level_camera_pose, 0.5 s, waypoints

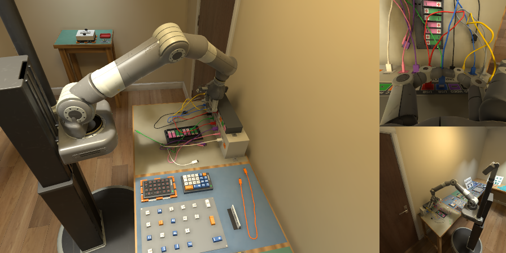R 151 764 985, -19 98 6, -23 -11 97, 0, tips 0 -12 158, 30 127 155, 0 8 161, -30 124 157. Base. Camera 1716, 4 68 73, 100 -7 0
R538691496481598506477489597000t500500500i500500500m500500500r500500500 B500500500

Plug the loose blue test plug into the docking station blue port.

Rt500520486i500499500m500469475r500502498
